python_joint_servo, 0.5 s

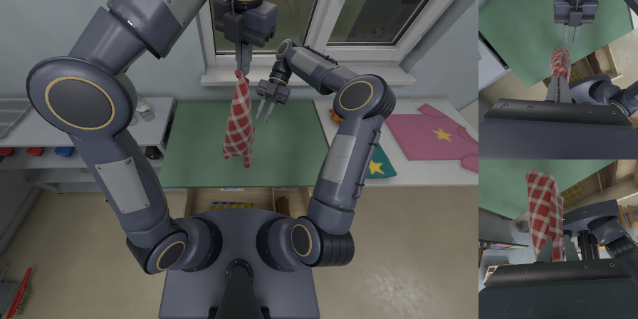R joints 0 51 18 56 4 112 -125, 470 -85 1039, -64 38 -67, -50 -86 0, 22. L joints -34 34 28 46 -32 115 -168, 419 -11 1256, 7 0 -100, -57 -82 -4, 2. Torso joints 483. Base. Head 0 60. Camera 40 -1 1480, 50 0 -87, 0 -100 0
right.servo_j([-0.004, 0.883, 0.319, 0.981, 0.069, 1.949, -2.187])
right.gripper.move(0.022)
left.servo_j([-0.586, 0.598, 0.482, 0.802, -0.563, 2.008, -2.927])
left.gripper.move(0.002)
torso.move(0.483)
base.move(0.000, 0.000, 0.000)
head.move(0.000, 1.050)

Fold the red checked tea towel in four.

right.servo_j([-0.089, 0.933, 0.339, 0.943, -0.045, 2.003, -2.291])
left.servo_j([-0.586, 0.598, 0.483, 0.802, -0.563, 2.008, -2.928])
left.gripper.move(0.000)
